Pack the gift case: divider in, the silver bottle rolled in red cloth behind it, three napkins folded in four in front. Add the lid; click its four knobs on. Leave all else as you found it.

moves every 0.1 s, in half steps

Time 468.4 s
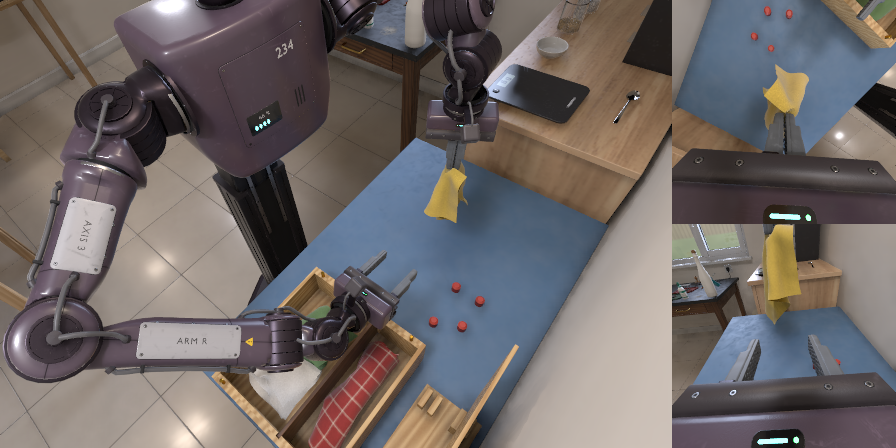C553 R513672352564522573575501434059e403609298 L540644387500600500402500520002e557551456

hold
hold
hold
L499498503
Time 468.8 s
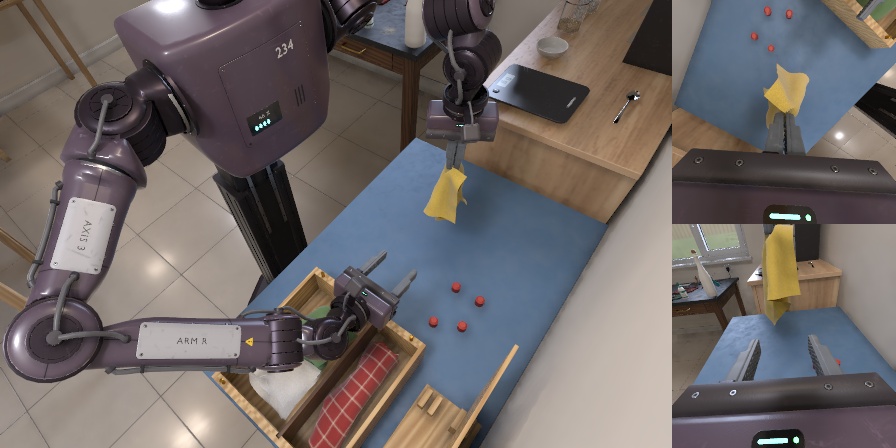C553 R513672352564522573575501434059e403609298 L540644387500600500402500520002e557551456

hold
hold
hold
hold
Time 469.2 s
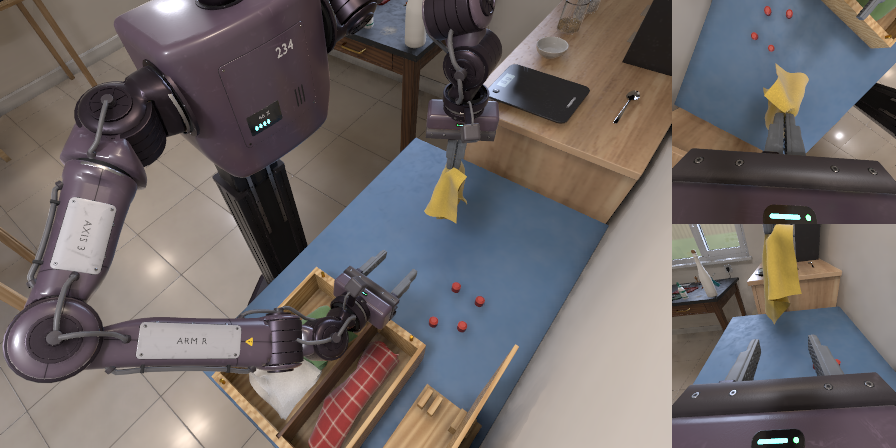C553 R513672352564522573575501434059e403609298 L541644387500600500402500520002e557551456

hold
hold
R499498503501500497500 L497500504500504500500
R500498504501500497504e508496498 L497500504500510500500
R502496508e508496498 L498498501500518500500
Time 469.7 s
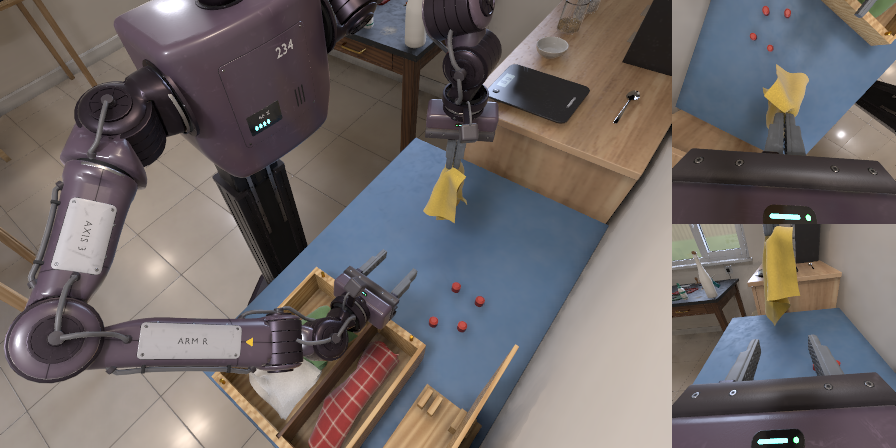C553 R513672353565521573575501434059e404609297 L540644387500600500403500523002e557551456

R504494512500500500506 L498498501500526500500
R503494514502500499500 L498498501500530500500
R503492514501500497508 L499498503500532500500
R503492514501500497500 L499498503500532500500
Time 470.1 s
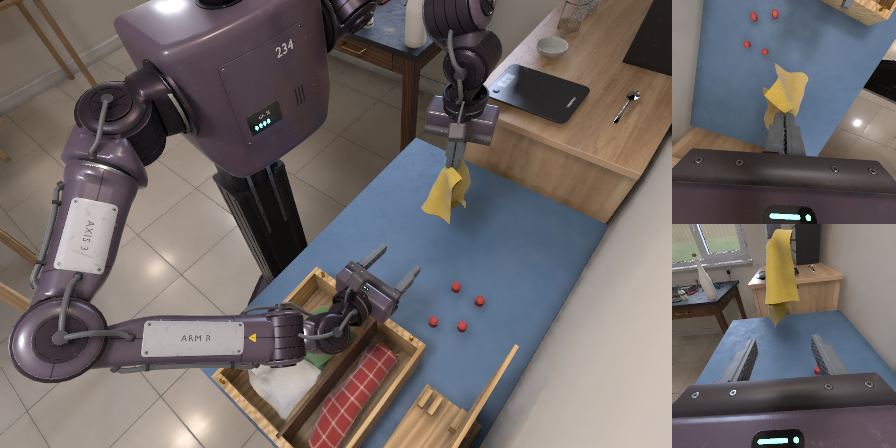C553 R514671355565520573575501434067e405610298 L541644387500600500409500541002e557550456

R503494514501500497503 L498498501498532501500
R503494514 L498498501498530501500
R503494514502500499500 L499498503499530498500e507510496
R502494512 L497498504499532498500
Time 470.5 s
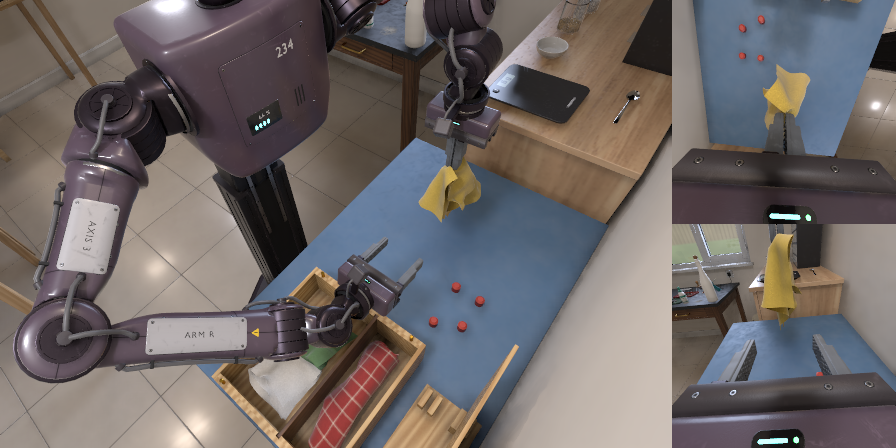C553 R515670358565519574575500434070e406610298 L541644387500600500423500564002e557551456

R502494512501500497504 L499500503500532500500
R503494514 L498500501500532500500
R503494514 L498498501500532500500
R505494513502500499500 L499498503500532500500
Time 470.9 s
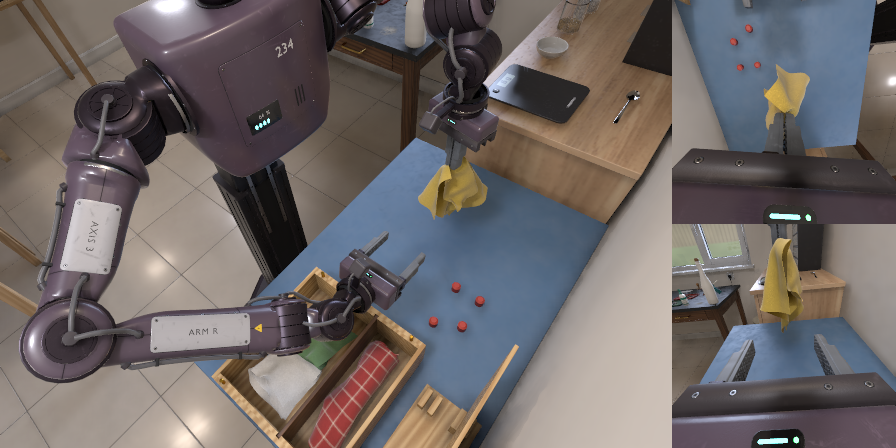C553 R516669360565518574575500434074e407611298 L541644387500600499439500580002e558551456

R505494513502500499503 L499498503500530500500
R505494513 L498498501500530500500
R506494515 L498500501500532500500
R506496515 L496500502500532500500
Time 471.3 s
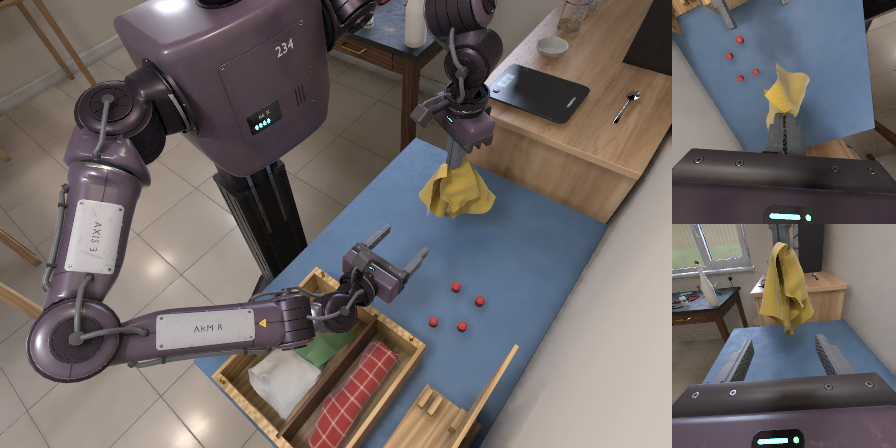C553 R518668363565517574575500434077e408612298 L541644387500600500463500593002e557551456

R506496515500500500503 L496498502500532500500e495490494
R506496515 L498498501499532498500
R505494513 L498498501499532498500
R505494513 L497498504502530499500
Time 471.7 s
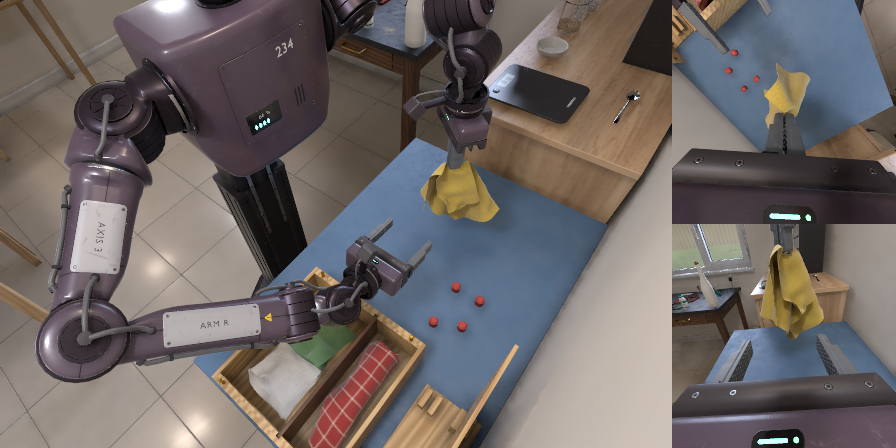C553 R519667366565517574575500434080e410613298 L541644387500600499488501599002e557550456

R505496513499500498503 L498498501500530500500
R505496513 L498500501500530500500
R505496513 L498500501500528500500
R503496510 L498498501500520500500
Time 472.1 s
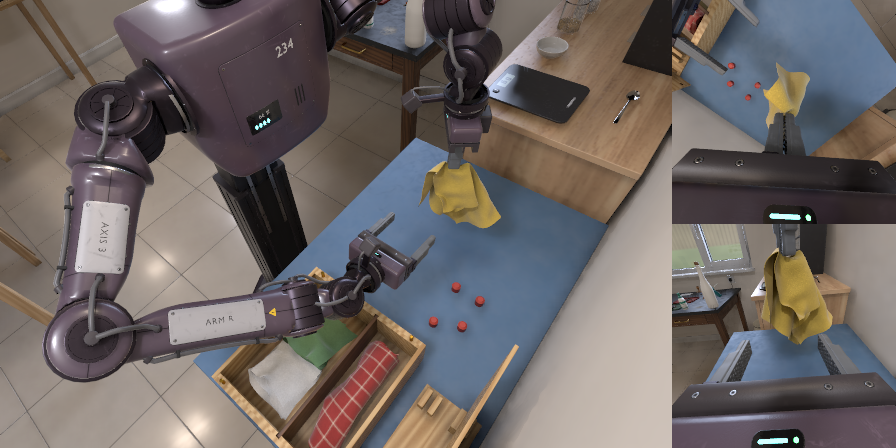C553 R521666369565516574575499434083e411614298 L541644387500600500510500599002e556549456

R501498506 L496498502500512500500
R499498503 L496498502500506500500
hold
hold
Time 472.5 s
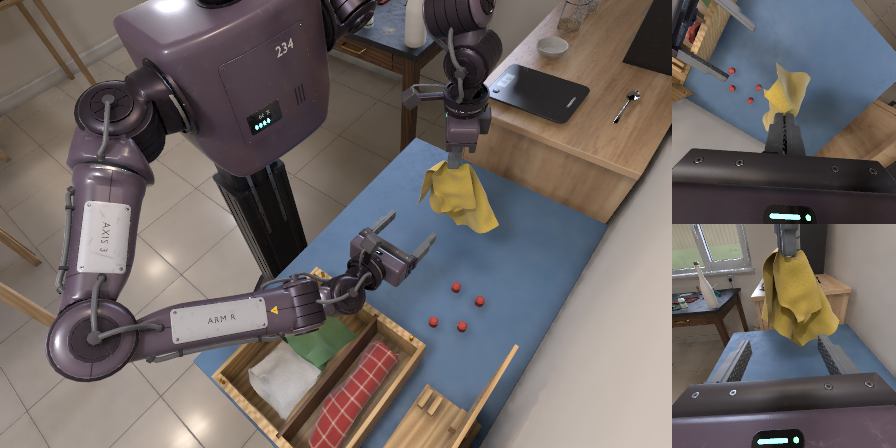C553 R521666370565516574575499434083e412614298 L541644387500600500516500599002e556549456

hold
hold
hold
hold
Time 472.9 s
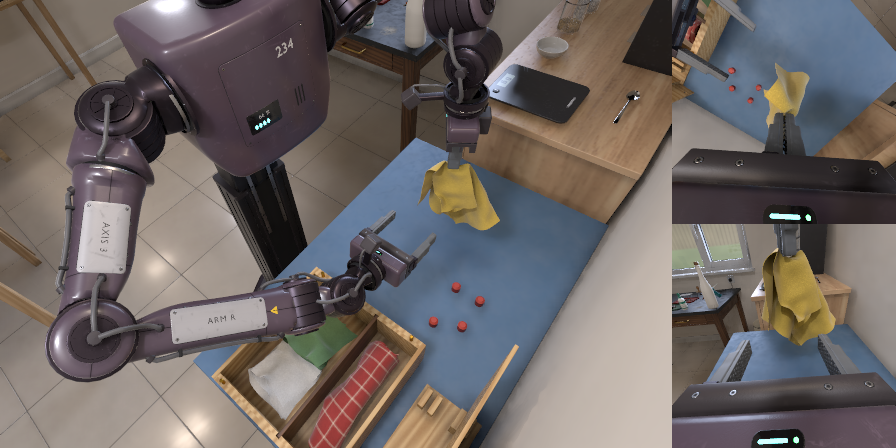C553 R521666370565516574575499434083e412614298 L541644387500600500516500599002e556549456

hold
hold
hold
hold
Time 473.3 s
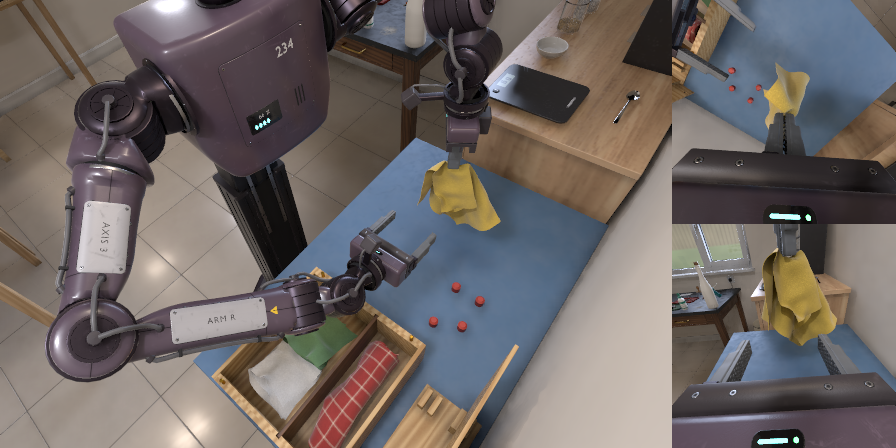C553 R521666370565516574575499434083e412614298 L541644387500600500516500599002e556549456

hold
hold
hold
R505500506500500500506
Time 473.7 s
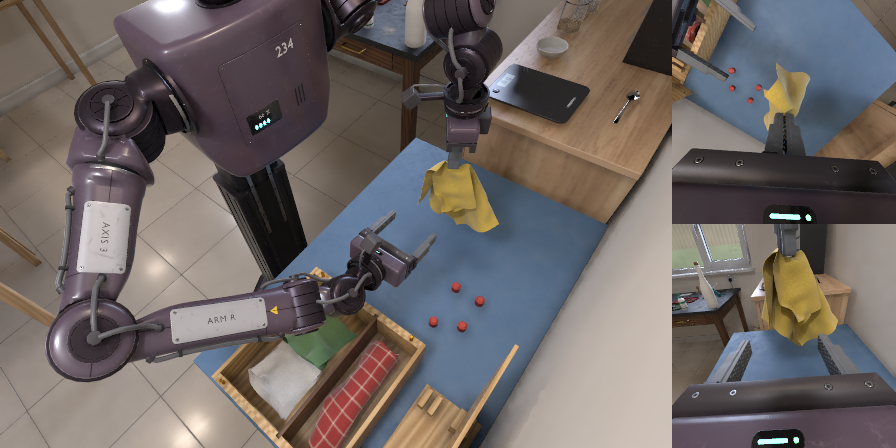C553 R521666370565516574575499434083e412614298 L541644387500600500516500599002e556549456

R514500513500500500518
R523502522e533506503
R528504528500500500523
R525502523
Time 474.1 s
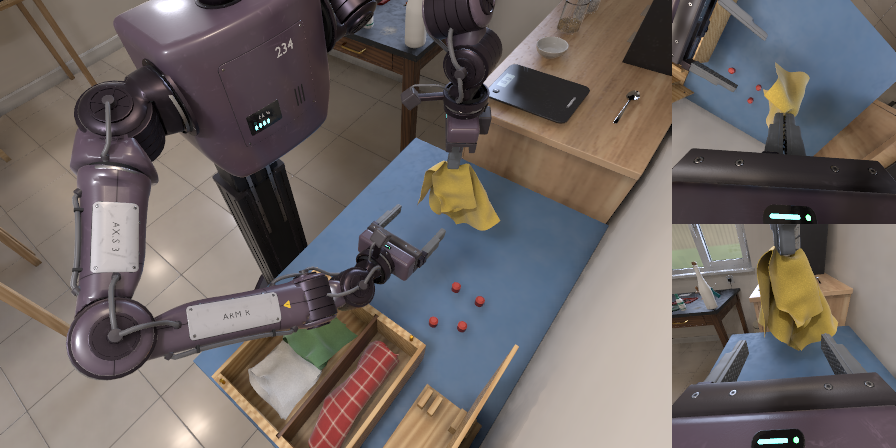C553 R526667374565516574575499434098e418616299 L541644387500600500516500599002e556549456

R516502517
R505500509
hold
hold
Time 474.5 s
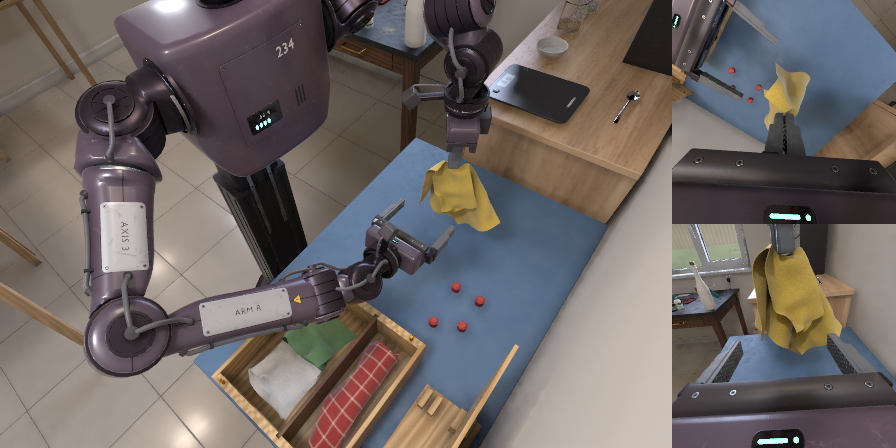C553 R529667376565516574575499434106e420617300 L541644387500600500516500599002e556549456

hold
hold
hold
hold
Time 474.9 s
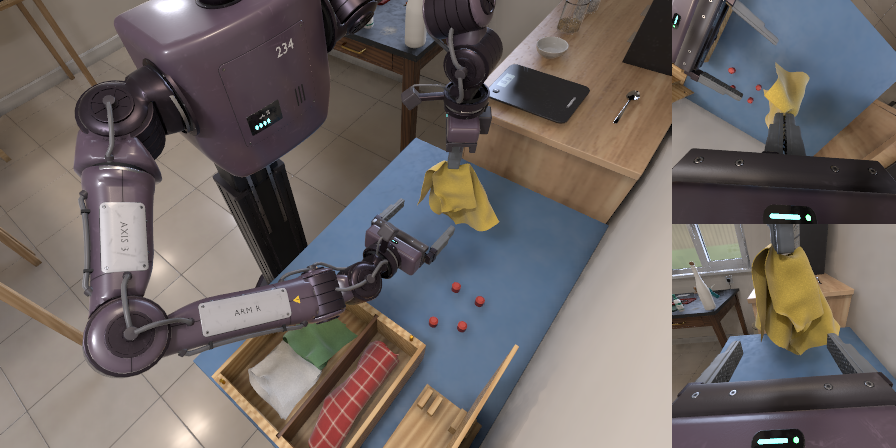C553 R529667376565516574575499434106e420617300 L541644387500600500516500599002e556549456

hold
hold
hold
hold
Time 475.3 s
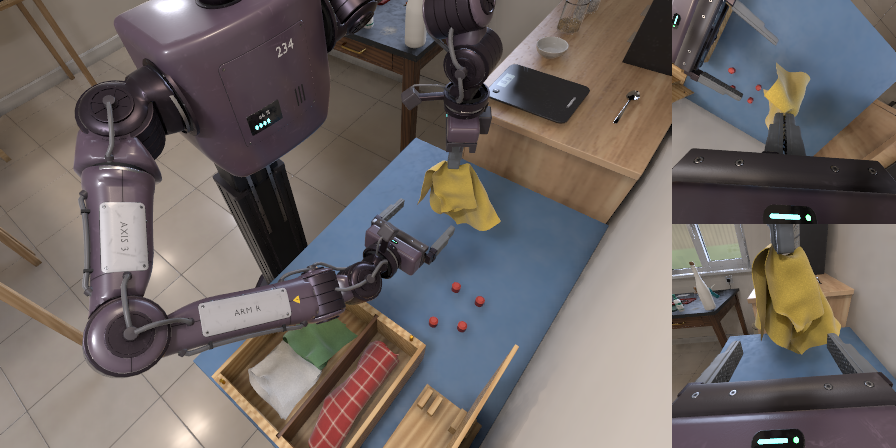C553 R529667376565516574575499434106e420617300 L541644387500600500516500599002e556549456

hold
hold
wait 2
R503500505
R506500512500500500497
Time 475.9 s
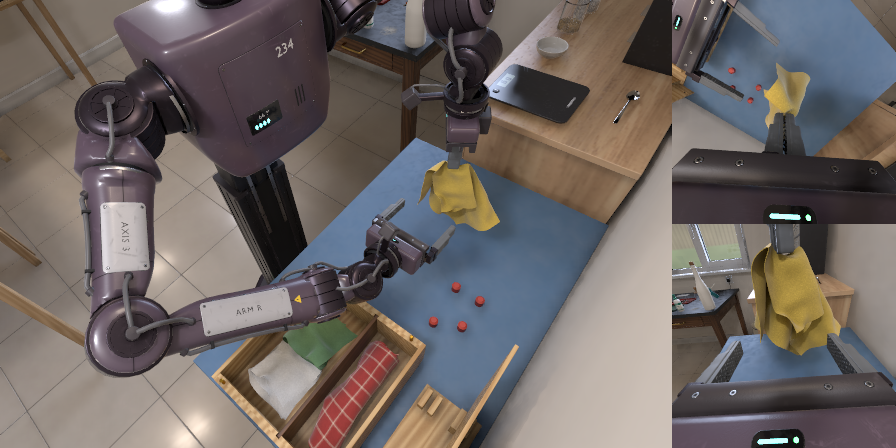C553 R529667377565516574575499434106e421617300 L541644387500600500516500599002e556549456

R513500520
R518500526
R520500530
R519500528498500501497
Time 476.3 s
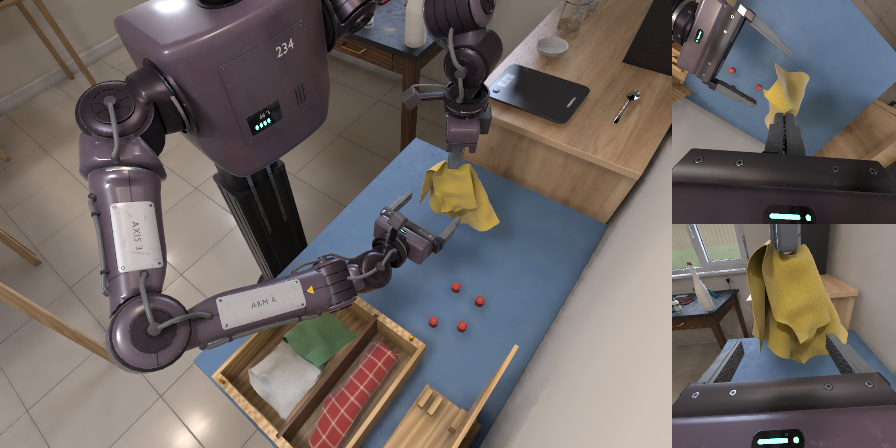C553 R534668382565517574575500434100e426619302 L541644387500600500516500599002e556549456

R514498522
R507498514
hold
hold
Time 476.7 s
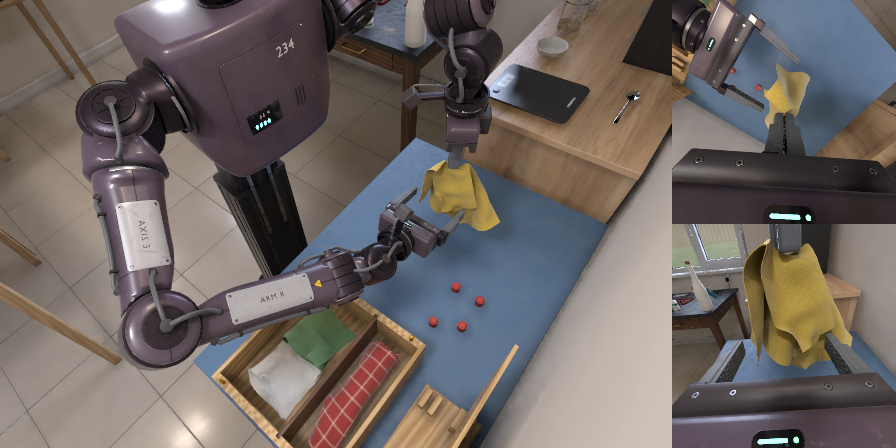C553 R536668385565517574575500434100e429620303 L541644387500600500516500599002e556549456

R496500500500500500460
R498500501500500500460
R498498501500500500460
R496498502502500499460
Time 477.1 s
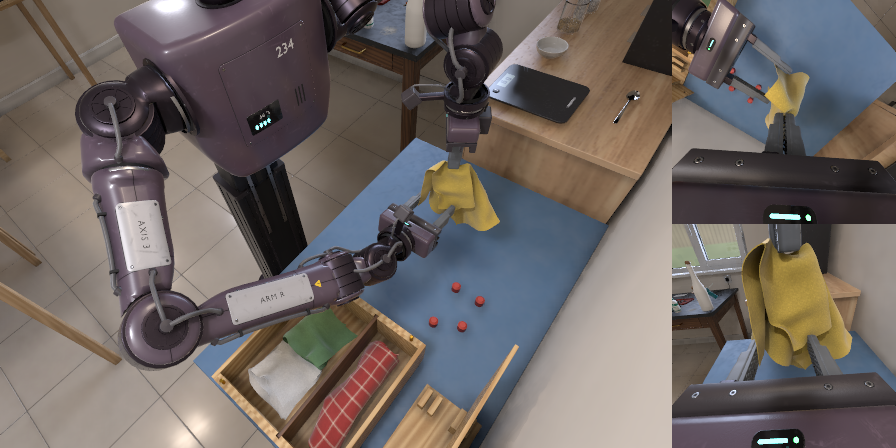C553 R536668385565517574575500434050e429620303 L541644387500600500516500599002e556549456

R496498500500500500490
R497498499500500500490
R498498501499500498490
R498500501500500500490
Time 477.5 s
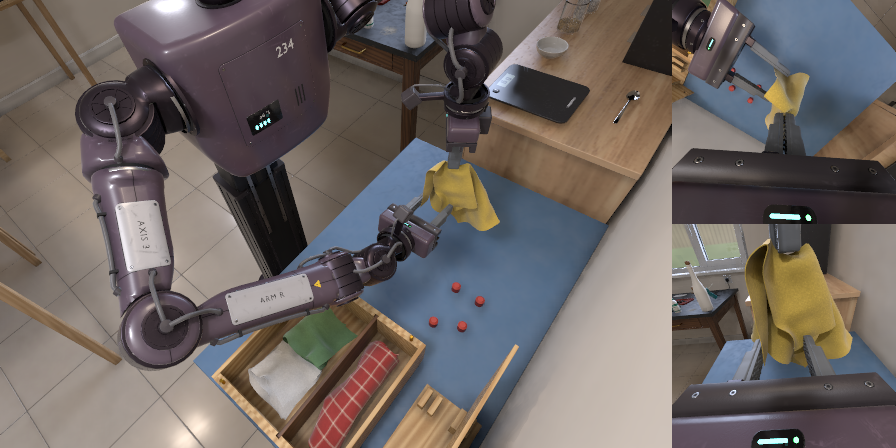C553 R536668385565517574575499434047e429621303 L541644387500600500516500599002e556549456

R498498501500500500490
R498498501500500500490
R496498502500500500490
R496498500500500500490
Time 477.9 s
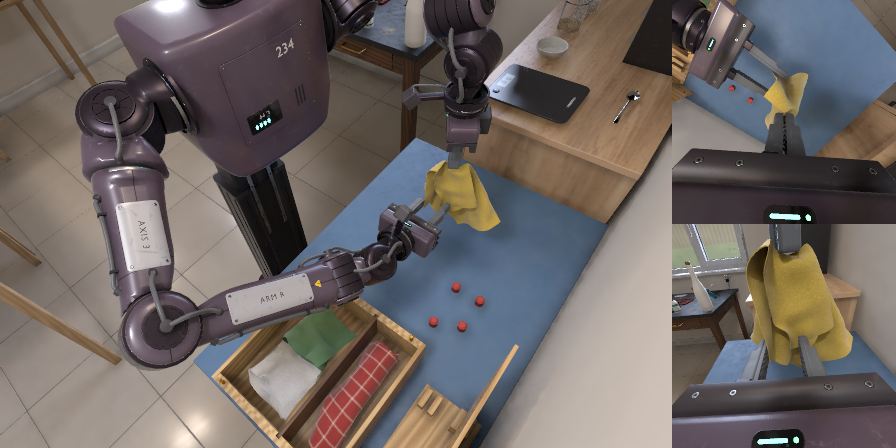C553 R536668385565517574575500434027e429621303 L541644387500600500516500599002e556549456

R497500499500500500490
R498500501500500500490
R496498502500500500494
R496498502499500498494
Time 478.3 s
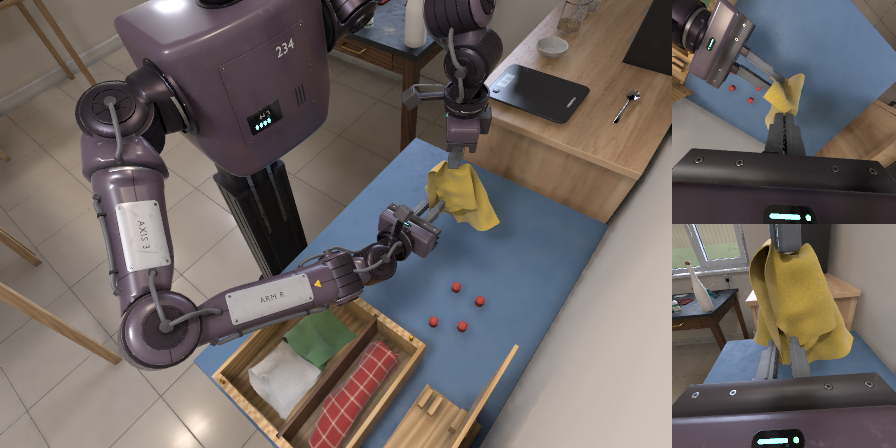C553 R536668385565517574575500434006e428621303 L541644387500600500516500599002e556549456

R497498499499500498493
R498500501500500500495e506496499
hold
R498498501 L498498501
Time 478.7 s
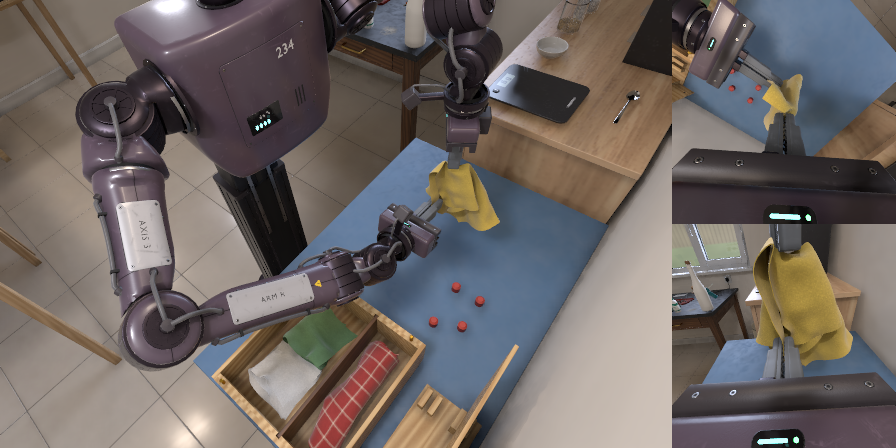C553 R536668385565517574575500434001e429620303 L541644387500600500516500599002e556549456

hold
hold
hold
hold
hold
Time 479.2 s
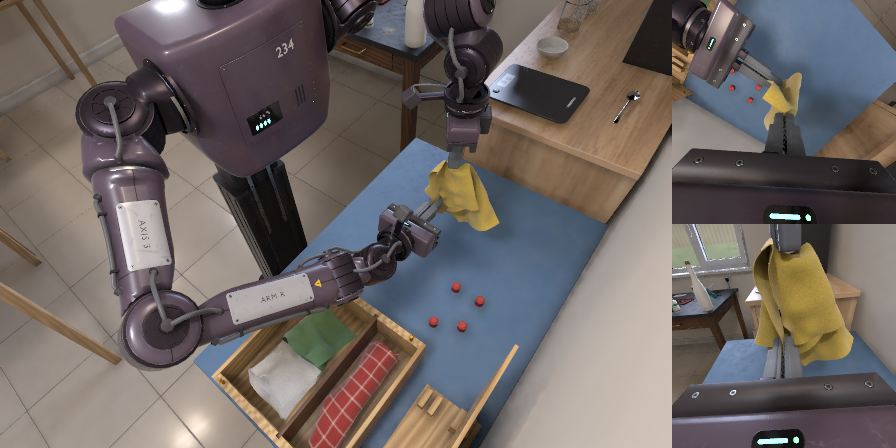C553 R536668385565517574575500434001e429620303 L541644387500600500516500599002e556549456

hold
hold
R494494497496500502500
R492488493492500506500
R487482489488500511500
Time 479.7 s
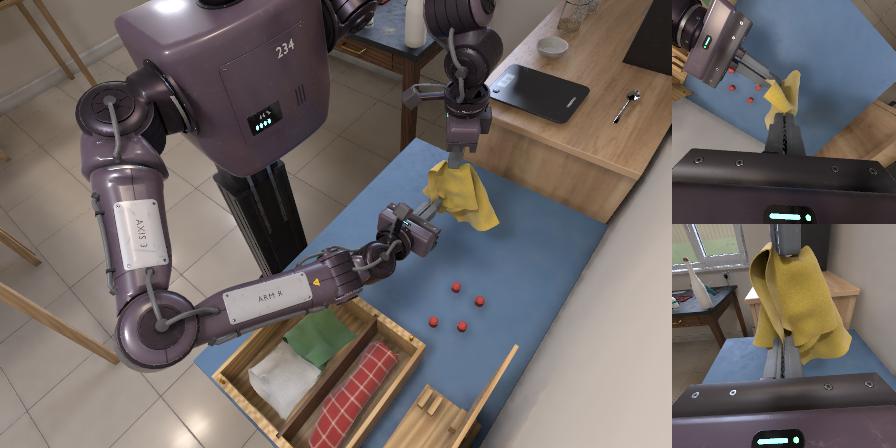C553 R535667384565519573575499434001e428618302 L541644387500600500516500599002e556549456

R481474485482500516500
R478470480479500520500
R478468480477500521500
R480470479475500522500
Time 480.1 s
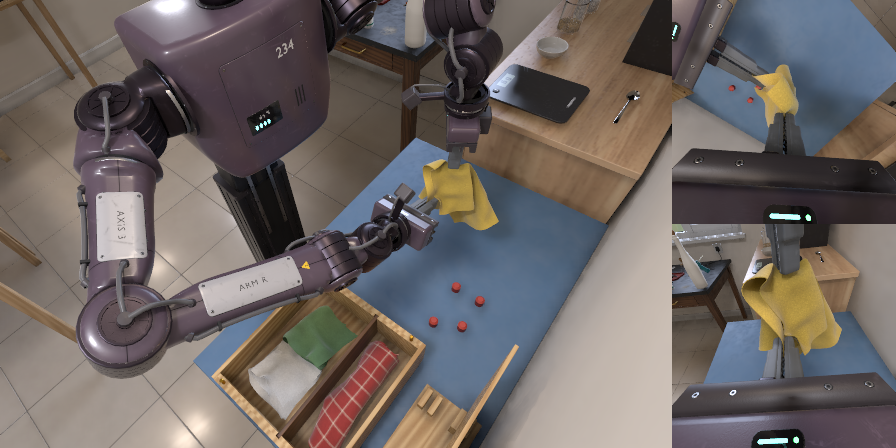C553 R532662380562538569575500433001e426605298 L541644387500600500516500599002e556549456

R481470481475498522500e510430493
R482468482476498519500e516428496
R482470482476500519500 Le497496495
R480470483475500522500
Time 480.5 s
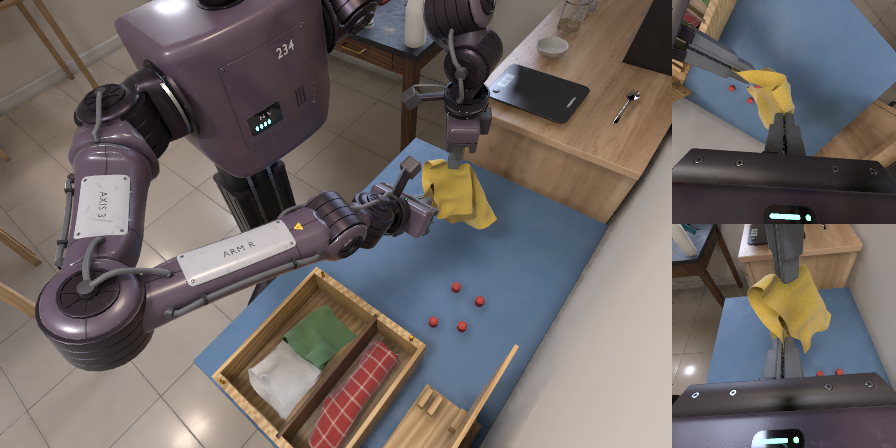C553 R527654375553561559575499434001e428590297 L541644387500600500516500599002e556549456

R481468485475500522500
R483472484477500521500
R485472485480500517500
R487478489484500513500
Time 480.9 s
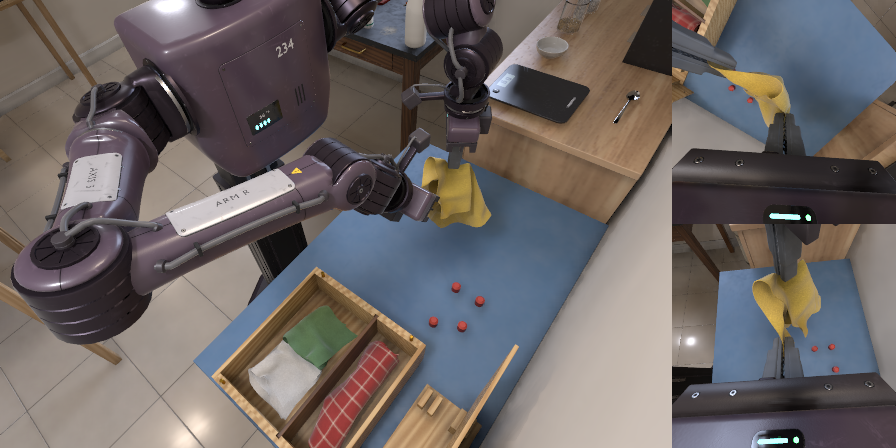C553 R524648371542578547575499434001e433577299 L541644387500600500516500599002e556549456

R490486494491500509500
R494494497496500505500
R497498499
hold
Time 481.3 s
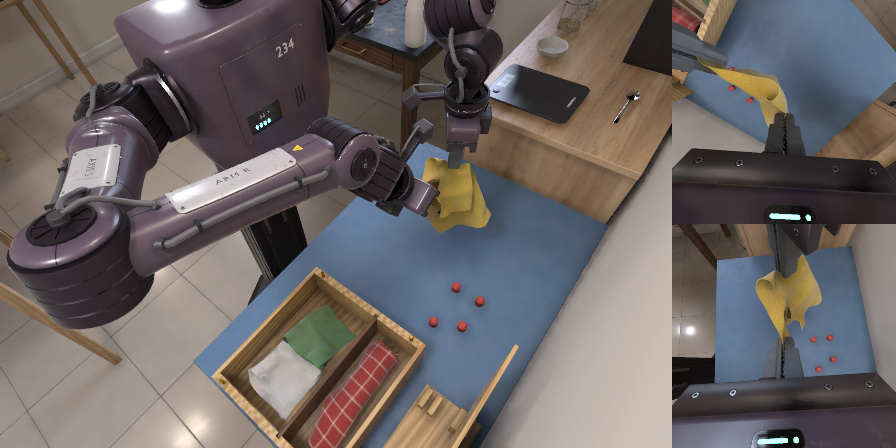C553 R523646371538582543575500434001e434573300 L541644387500600500516500599002e556549456

hold
hold
hold
hold
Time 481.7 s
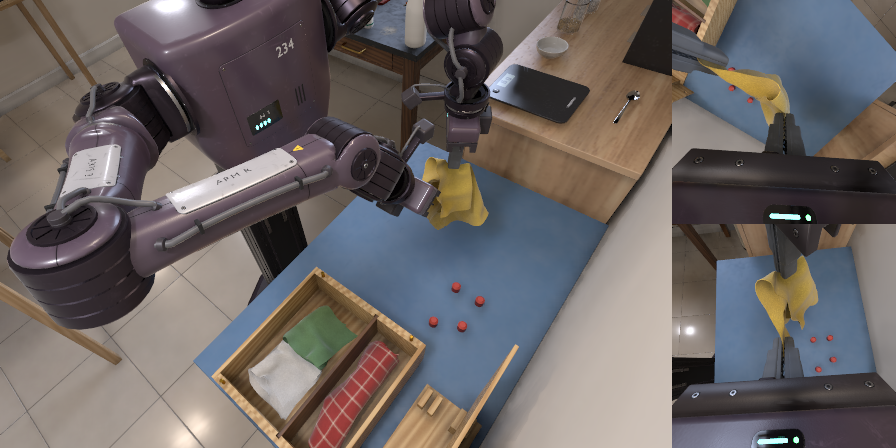C553 R523646371538582543575500434001e434573300 L541644387500600500516500599002e556549456

hold
hold
hold
hold
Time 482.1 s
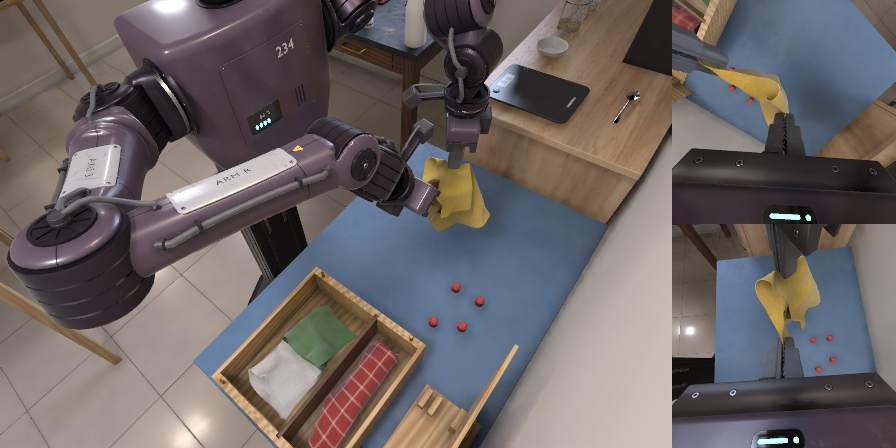C553 R523646371538582543575500434001e434573300 L541644387500600500516500599002e556549456

hold
hold
hold
hold
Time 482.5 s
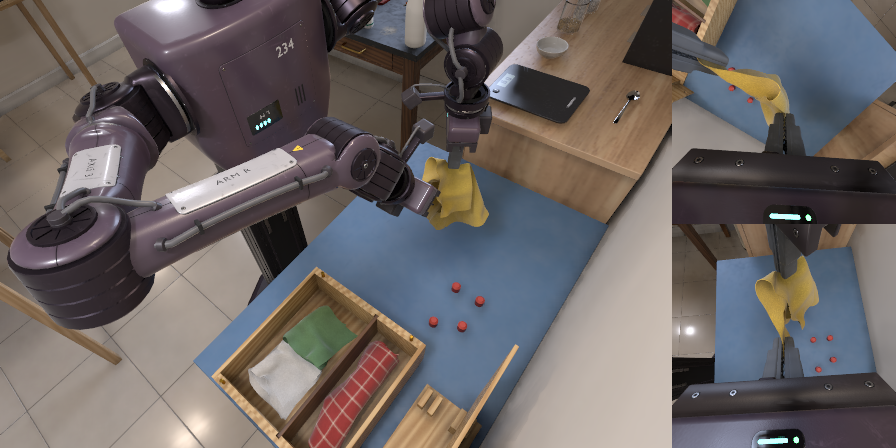C553 R523646371538582543575500434001e434573300 L541644387500600500516500599002e556549456

hold
hold
hold
L496498502500500500538
hold
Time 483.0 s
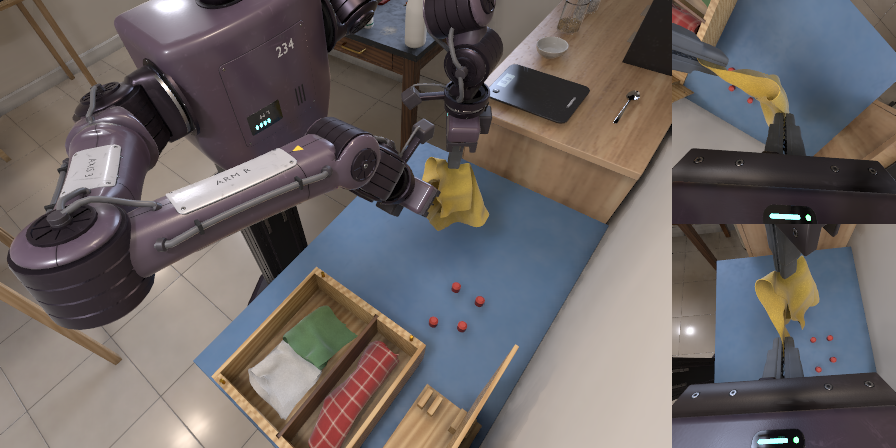C553 R523646371538582543575500434001e434573300 L541644387500600500516500599002e556549456

hold
hold
hold
hold
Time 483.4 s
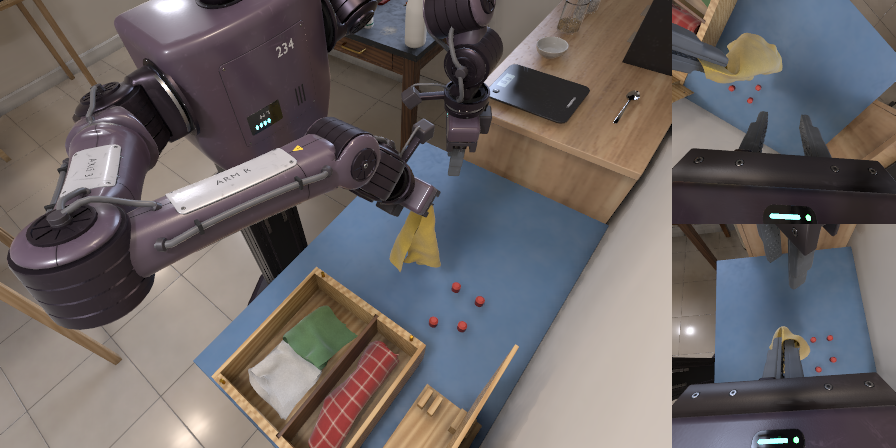C553 R523646371538582543575500434001e434573300 L541644387500600500516500599040e556549456

hold
R496498500 L498500501498498501500
R495498498498500501500 L499500503497494504503e510520511
R495496498496500505500 L500502504494488510500
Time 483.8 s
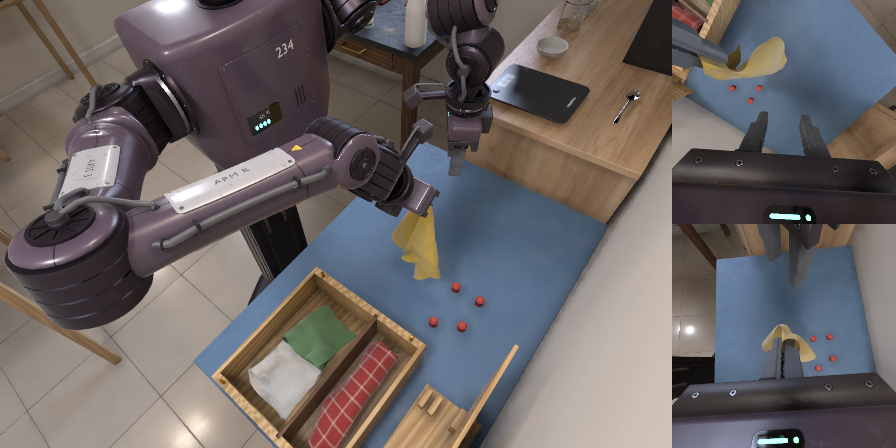C553 R523646370538582542575500434001e434573300 L541644387497600498513502599040e557551458

R492494497492500506500 L502502508490482515505
R489494497492500506500 L503502510488478515500e514548549
R489494497492500506500 L503502510489476517500e515558551
R489496497490500507500 L502502508487476518500
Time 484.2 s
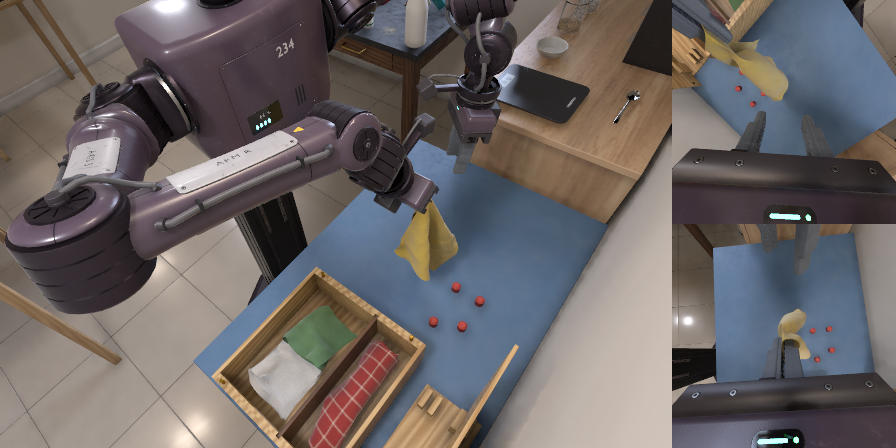C553 R521645369533587537575499434001e436570302 L542645389485598487494512599045e560562469

R488496495491500509500 L504502507487476518504
R490494494491500509500 L504502507489476517500
R487494493490500507500 L504502507489476517500e496560547
R488494495492500506500 L503502505487478518500e492564545
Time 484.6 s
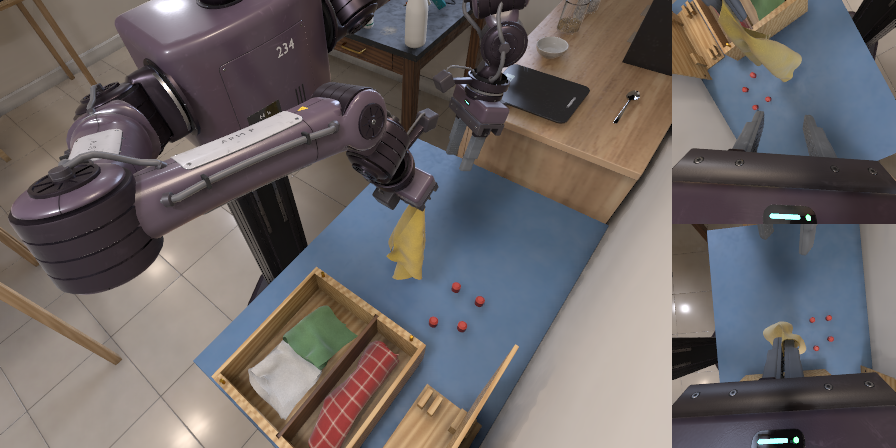C553 R519644368528591531575499434001e439566305 L544646391475593474474519595049e559575482

R489494497492500506500 L500506504488478520503
R490496494492500506500 L495512503489482522500
R493496495494500505500 L490518498490484523500
R491498496496500505500 L487524496489486526500
